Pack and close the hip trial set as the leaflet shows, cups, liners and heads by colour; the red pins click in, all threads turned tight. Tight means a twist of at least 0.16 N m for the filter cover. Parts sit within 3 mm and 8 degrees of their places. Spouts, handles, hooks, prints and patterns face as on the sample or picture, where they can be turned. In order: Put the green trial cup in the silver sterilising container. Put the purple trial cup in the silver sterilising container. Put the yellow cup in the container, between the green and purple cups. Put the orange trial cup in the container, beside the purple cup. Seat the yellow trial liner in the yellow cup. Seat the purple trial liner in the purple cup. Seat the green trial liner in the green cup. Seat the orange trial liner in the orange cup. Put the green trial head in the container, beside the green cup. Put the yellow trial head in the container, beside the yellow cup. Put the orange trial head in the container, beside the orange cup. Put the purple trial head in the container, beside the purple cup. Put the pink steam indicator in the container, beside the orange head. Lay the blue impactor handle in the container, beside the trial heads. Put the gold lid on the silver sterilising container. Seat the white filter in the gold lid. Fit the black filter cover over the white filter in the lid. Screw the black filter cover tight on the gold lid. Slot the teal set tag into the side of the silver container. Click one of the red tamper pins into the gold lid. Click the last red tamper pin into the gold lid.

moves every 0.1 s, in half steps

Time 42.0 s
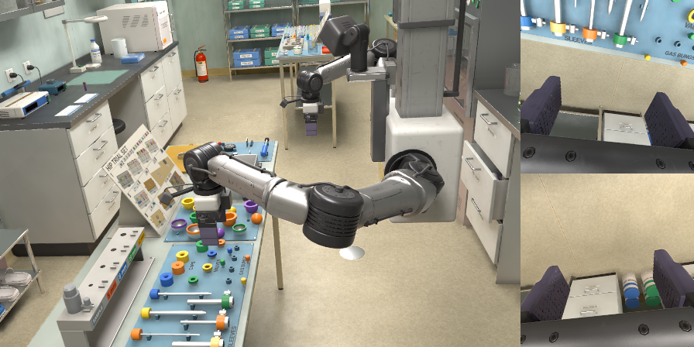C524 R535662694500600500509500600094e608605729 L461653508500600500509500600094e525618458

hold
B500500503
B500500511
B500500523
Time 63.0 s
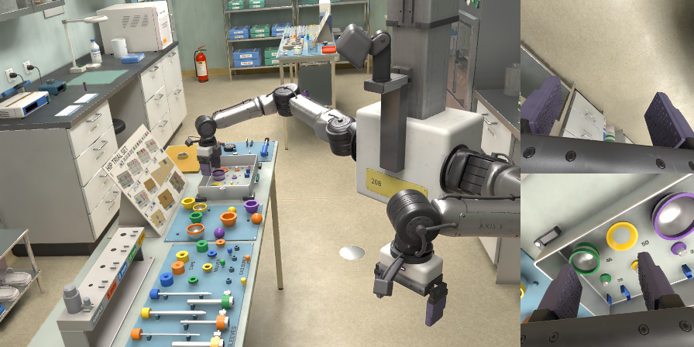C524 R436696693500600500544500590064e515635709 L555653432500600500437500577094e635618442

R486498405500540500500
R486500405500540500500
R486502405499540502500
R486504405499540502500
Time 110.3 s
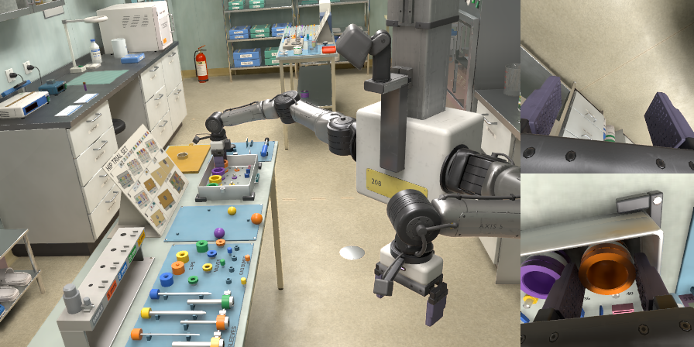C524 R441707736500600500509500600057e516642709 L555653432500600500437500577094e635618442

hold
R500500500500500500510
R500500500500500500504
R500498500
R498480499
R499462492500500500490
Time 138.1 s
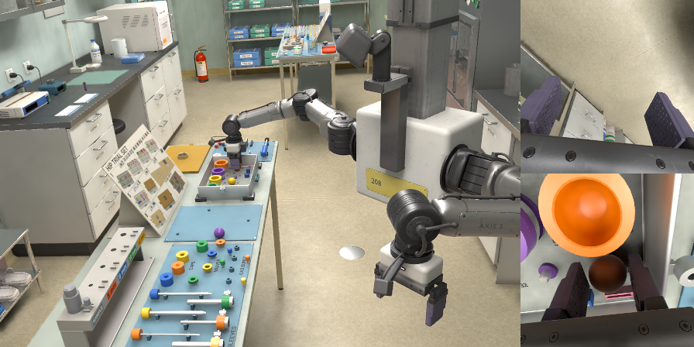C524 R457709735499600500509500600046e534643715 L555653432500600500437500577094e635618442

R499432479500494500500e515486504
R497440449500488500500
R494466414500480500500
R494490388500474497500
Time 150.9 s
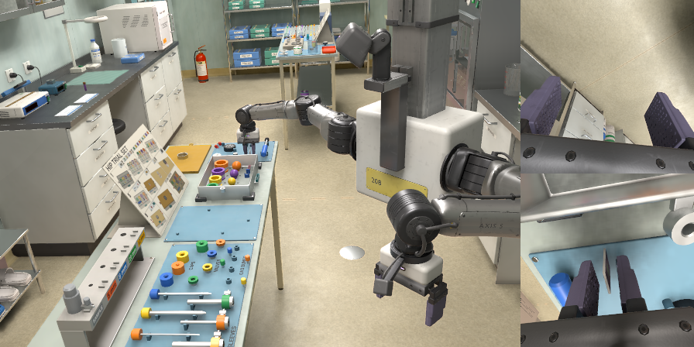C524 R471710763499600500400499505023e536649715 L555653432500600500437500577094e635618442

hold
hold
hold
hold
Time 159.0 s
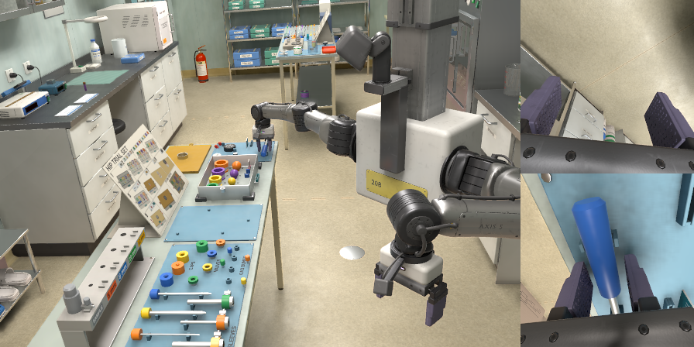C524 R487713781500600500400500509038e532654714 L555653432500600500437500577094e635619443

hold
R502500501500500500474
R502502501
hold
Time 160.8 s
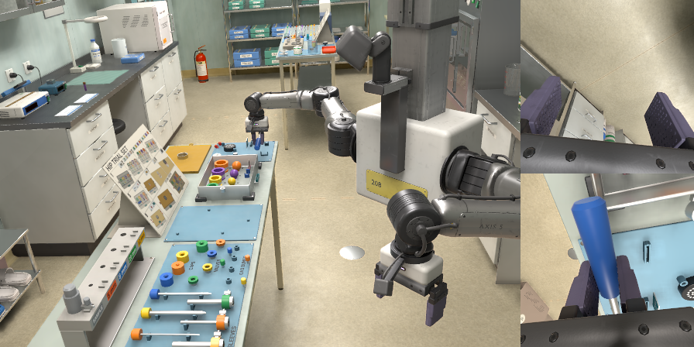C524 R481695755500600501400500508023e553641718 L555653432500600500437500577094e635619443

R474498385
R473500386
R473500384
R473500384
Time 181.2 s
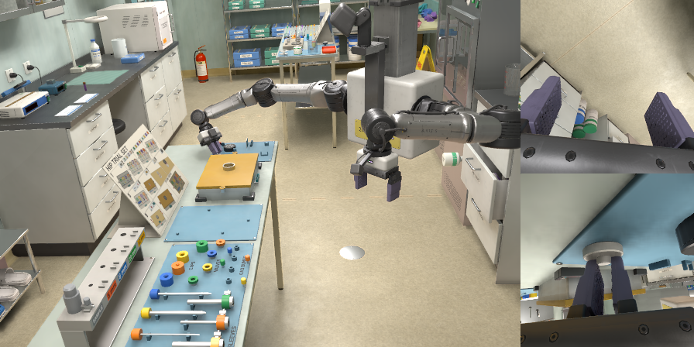C524 R435711776541577450577500564013e493650795 L564653544500600500437500578094e644618553

hold
hold
R500480500
R501456498
R503428490
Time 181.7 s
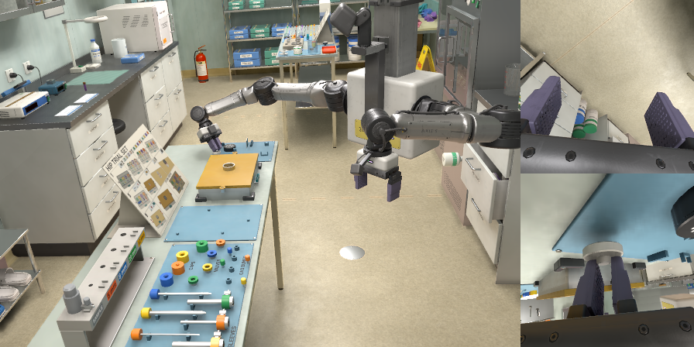C524 R435705776541577451577500564013e494648796 L564653544500600500437500578094e644618553

R506410477
R513406454
R520414434
R524432415
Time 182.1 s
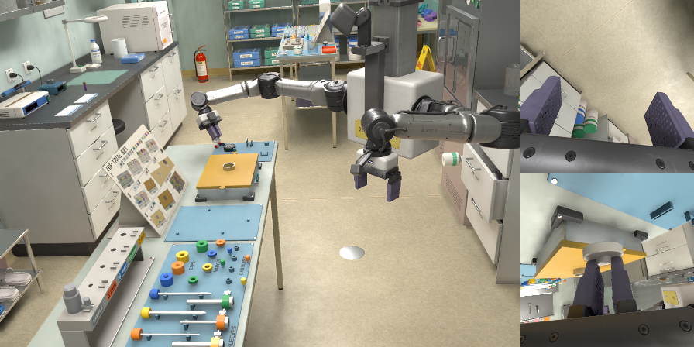C524 R438686765541577451577500564013e499644801 L564653544500600500437500578094e644618553

R529452403
R531472394
R532486390
R533496388
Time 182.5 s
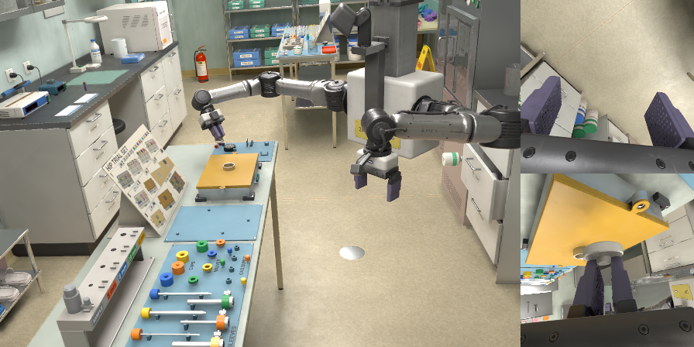C524 R444681744541577451577500564013e499643802 L564653544500600500437500578094e644618553

R533500388
R533502388
R532506390
R529510396e472500468 Le500500500
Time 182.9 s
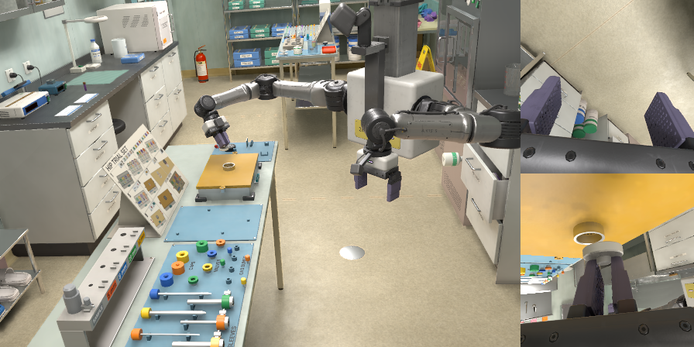C524 R451682721541577451577500564013e495644797 L564653544500600500437500578094e644618553

R525514407
R520520429
R516530451
R507528475
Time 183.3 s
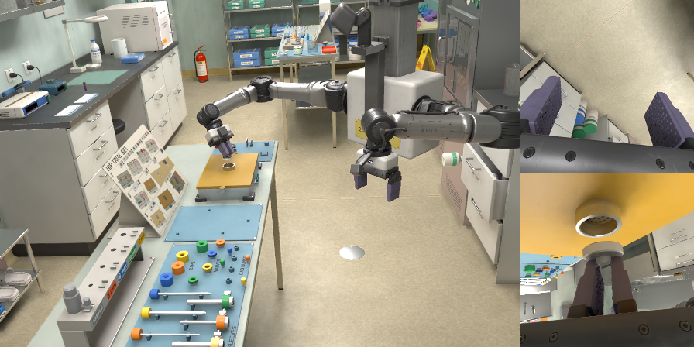C524 R454686708541577451577500564013e490645791 L564653544500600500437500578094e644618553

R502522491
hold
hold
R500500500
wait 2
R500506500
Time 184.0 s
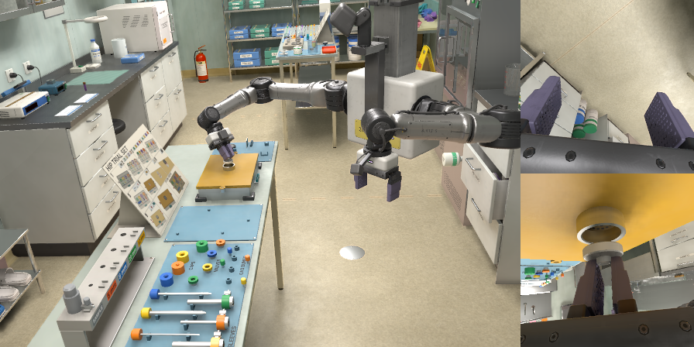C524 R455689707541577451577500564013e490645791 L564653544500600500437500578094e644618553

R500514500
R500518500
R503518500
R500516500
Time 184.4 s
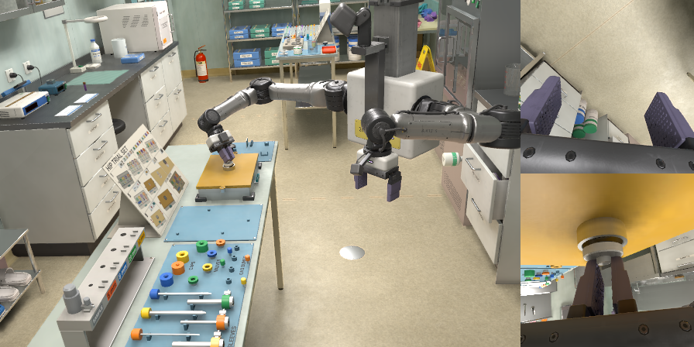C524 R455692707541577451577500564013e490646790 L564653544500600500437500578094e644618553

R500512500
R500506500
hold
hold
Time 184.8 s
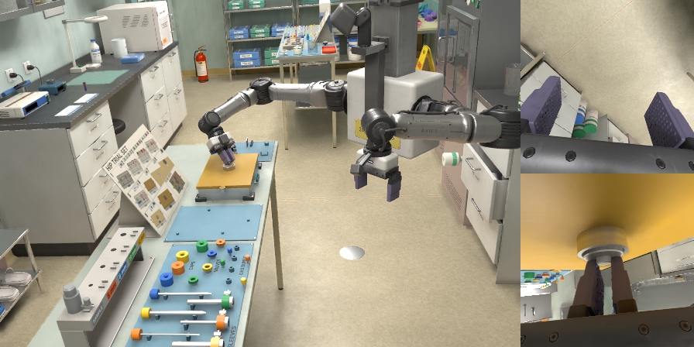C524 R455693707541577451577500564013e490646790 L564653544500600500437500578094e644618553

R500508500
R500514500
R500514500
R500510500
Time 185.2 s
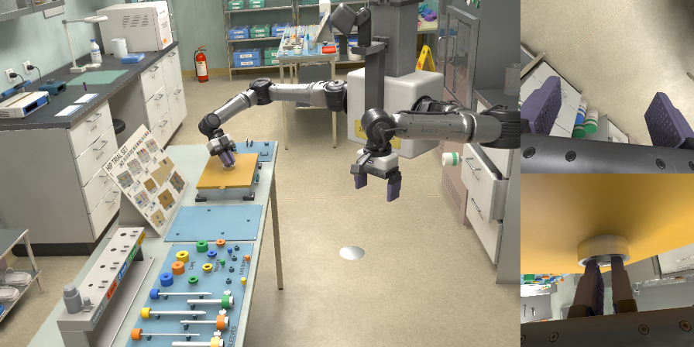C524 R455695707541577451577500564013e490647790 L564653544500600500437500578094e644618553

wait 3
R500500500500500500510
R500500500500500500503
R499490502
R501472506502496501500
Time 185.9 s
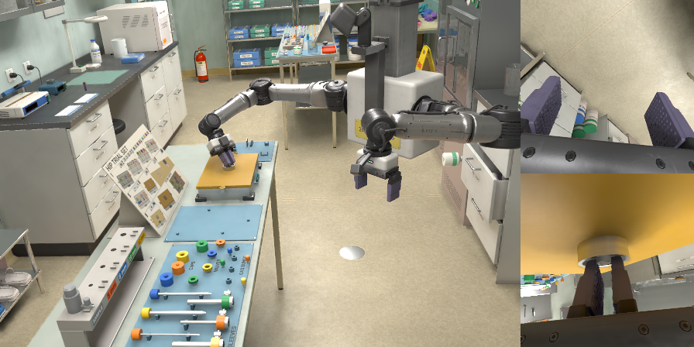C524 R455695707541577451577500564016e490647790 L564653544500600500437500578094e644618553

R500458523502482504540
R500456548507458508540
R495466570508442512540
R495478580510434513540
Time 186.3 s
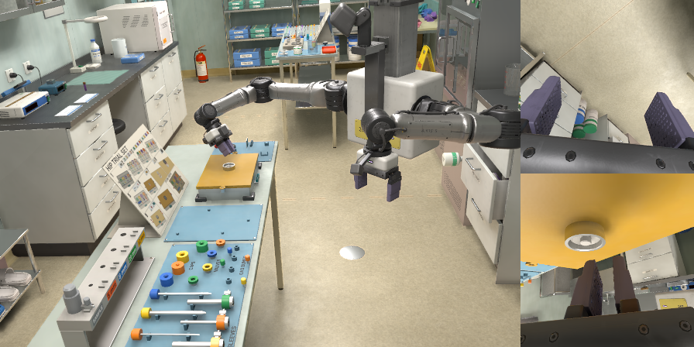C524 R454687718548581468554501584021e490645790 L564653544500600500437500578094e644618553

R495488583509430515540
R495494583508430516540
R494498585505430517538
R491498585503430518500
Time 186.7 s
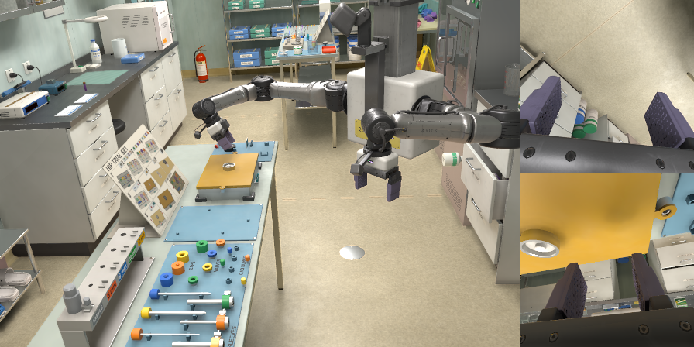C524 R453686735547588495508501600057e491644792 L564653544500600500437500578094e644618553

R490500584502428517500
R489502581499430517500
R489502581496430518500
R491502579493432515500
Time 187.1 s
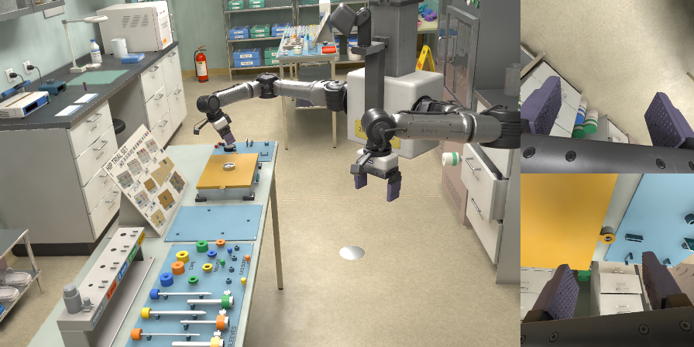C524 R451686751533593514459500591072e496643798 L564653544500600500437500578094e644618553

R489502578492430514500
R490502577492430514500
R489502575489430514500
R489504575487430510500e554498545 Le500500500
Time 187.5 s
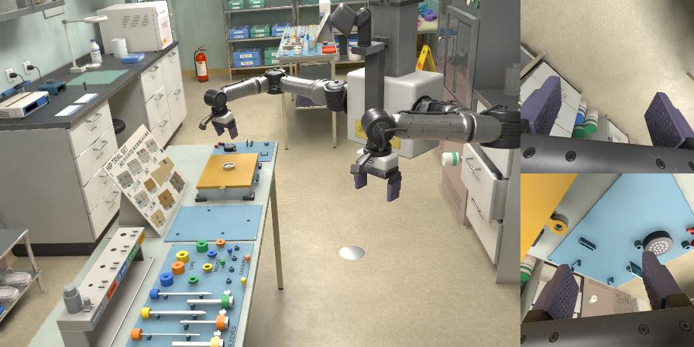C524 R449686767515597519421500561072e505641807 L564653544500600500437500578094e644618553

R490508574485432509500e555502544
R491514572484432508500e554502541
R493522573483430505500e553500537
R491528572483430505500
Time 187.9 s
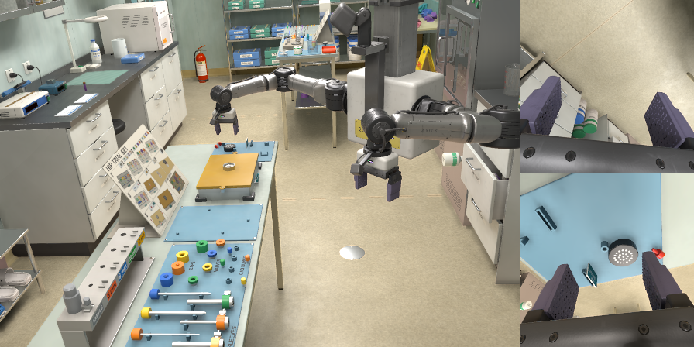C524 R447690782503599512401501516072e517642815 L564653544500600500437500578094e644618553

R491538569483432502500
R495548565484438500500
R496554553488448498500
R498554542491460498500
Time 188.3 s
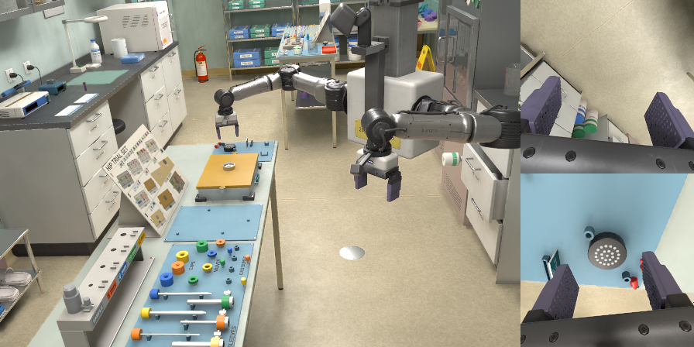C524 R446700795500600502403500476072e523642819 L564653544500600500437500578094e644618553

R497544526494474498500
R499530514497486500500
R498516506499492502500
R500506503
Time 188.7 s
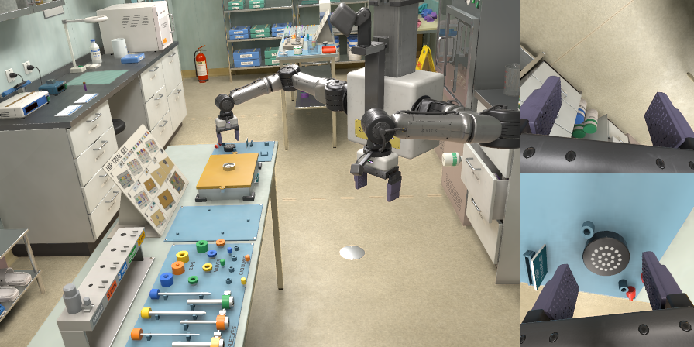C524 R446705798500600500406500466072e523642819 L564653544500600500437500578094e644618553

R500502500
hold
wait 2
R500508500500490500500
R502516501500478500500
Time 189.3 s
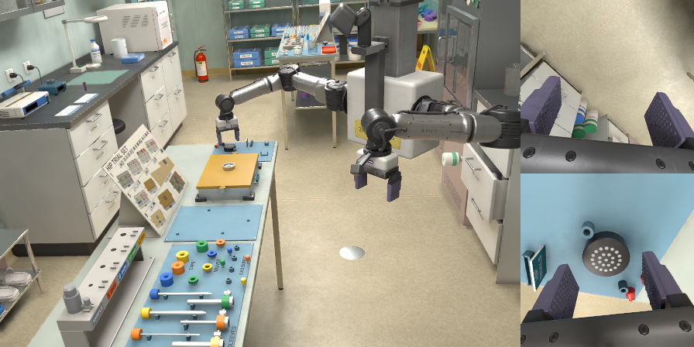C524 R446706798500600500407500464072e523642819 L564653544500600500437500578094e644618553

R503530500501474498500
R501538498500480500500
R500536500500488500500
R499526502e496506499
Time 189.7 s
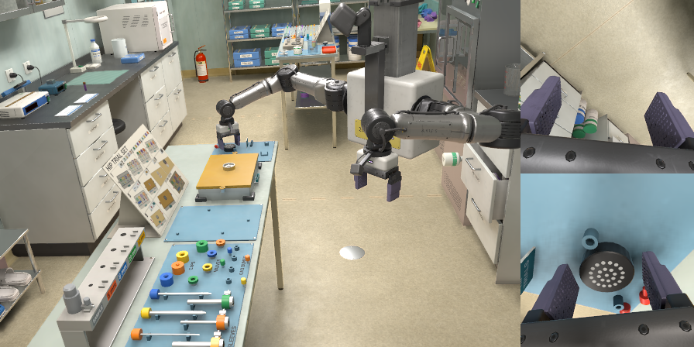C524 R446713797500600500413500451072e522642818 L564653544500600500437500578094e644618553

Re497506500
R500504500
hold
R500500500500500500480
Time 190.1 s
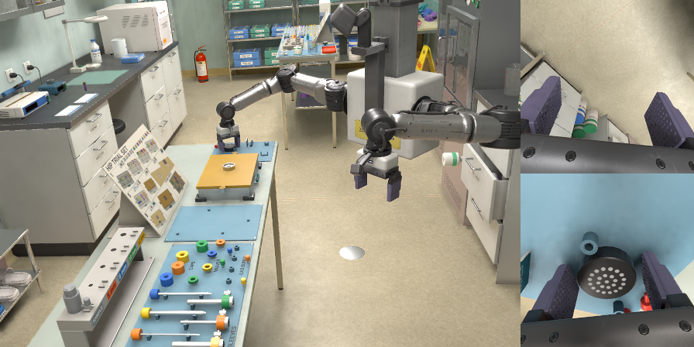C524 R446714798500600500413500451072e521643818 L564653544500600500437500578094e644619553

hold
R500500500
hold
hold
hold
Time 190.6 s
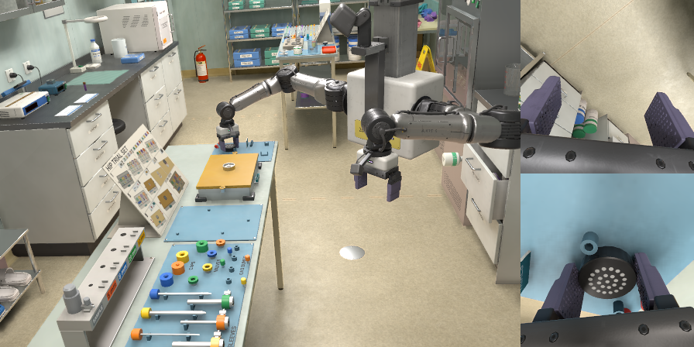C524 R446714798500600500413500451058e521643818 L564653544500600500437500578094e644619553

hold
R500500500500500500494
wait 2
R500480500
R501456498
R499426494500496500500
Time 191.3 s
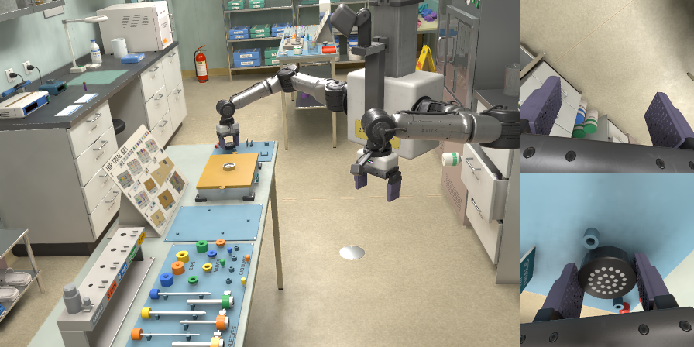C524 R446710797500600500413500451058e522642818 L564653544500600500437500578094e644619553

R501408486500490500500
R502400466498476499500e505500504
R504404447498464499500e495504496
R505420423500450500500
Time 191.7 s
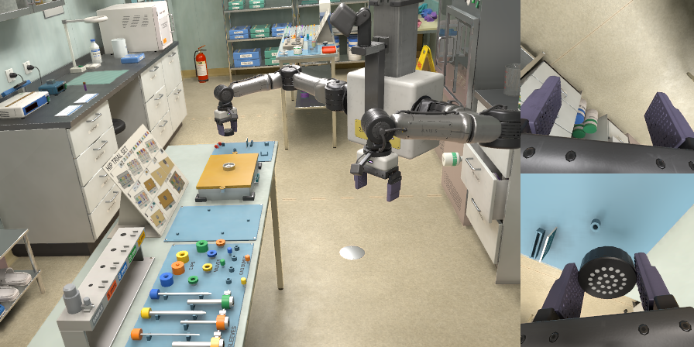C524 R447691791500600500422500438058e524642819 L564653544500600500437500578094e644618553

R506440405500440500500
R507462395500432500500
R508478394500430500500
R509490392501430498500
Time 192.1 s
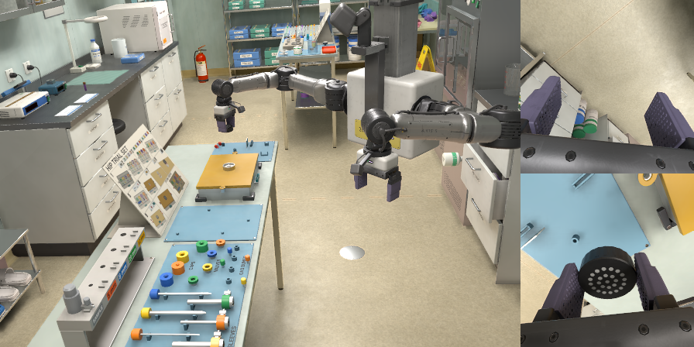C524 R448682771499600500458500409058e517641815 L564653544500600500437500578094e644618553

R509496392498430499500
R509500392498428499500
R509500392500428500500
R508500394500430500500
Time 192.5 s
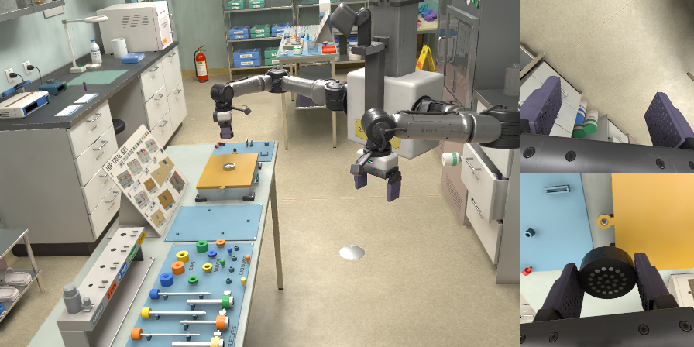C524 R450681749500600500507500400058e506641808 L564653544500600500437500578094e644618553

R508500391498430499500
R508504394498430499500
R508506394500430500500
R509508399500434500500e449498439 Le500500500
